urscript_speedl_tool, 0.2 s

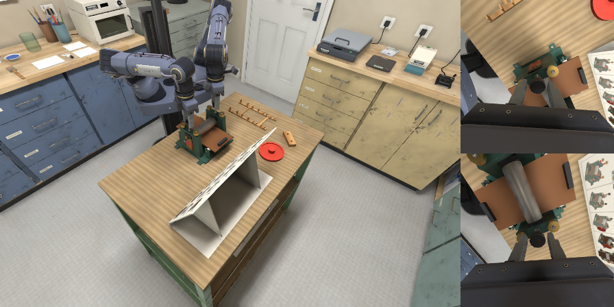R -149 596 711, 0 100 -1, 55 0 -83, 39. L -46 595 837, -1 100 0, 32 0 -95, 39. Base. Camera 777, 3 74 67, 100 -4 0

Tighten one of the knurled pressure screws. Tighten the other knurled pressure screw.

speedl(in_tool([-0.002, 0.001, 0.000, 0.00, 0.01, -1.18]), a=5) # right
rq_move(212) # right
speedl(in_tool([-0.002, 0.002, 0.001, 0.00, 0.00, -1.17]), a=5) # left
rq_move(210) # left
set_base([0.000, 0.000, 0.00])
